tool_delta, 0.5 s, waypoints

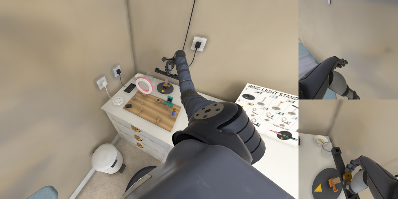R 165 506 748, -2 100 0, -18 -1 98, 23, tips 13 28 123, 24 65 125, 6 68 125, -10 40 62, -21 40 56. L -625 275 -131, -35 62 70, 89 0 45, 96, tips 15 12 123, 21 -106 124, 4 -106 125, -13 -107 122, -28 -104 102. Base. Head -42 49. Camera 704, 0 76 65, 100 0 0

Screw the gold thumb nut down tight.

R500501500500500621485t503509498i499497499m499492498r500500496l500501496 L500500500t500500500 B500500500
